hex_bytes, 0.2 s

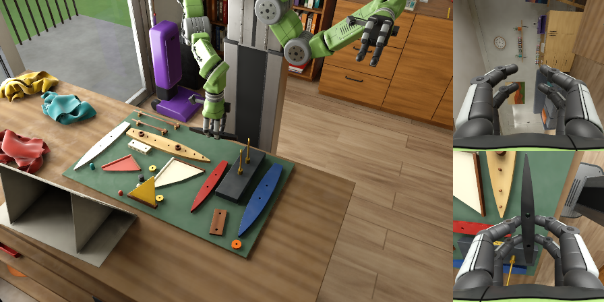R -33 840 976, 0 100 0, 29 1 96, 15, tips 18 -16 145, 18 15 145, -18 15 145, -18 -16 145. L 361 440 831, -45 8 -89, 4 100 8, 35, tips 18 26 147, 18 -25 146, -18 -25 146, -18 25 146. Base. Camera 935, 1 69 72, 100 -1 0

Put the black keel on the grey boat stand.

70B75A6F67E5803475FED8008008008008008008008008008008008007FB802803800800800B9D800800800800800800800800800800800800800800800
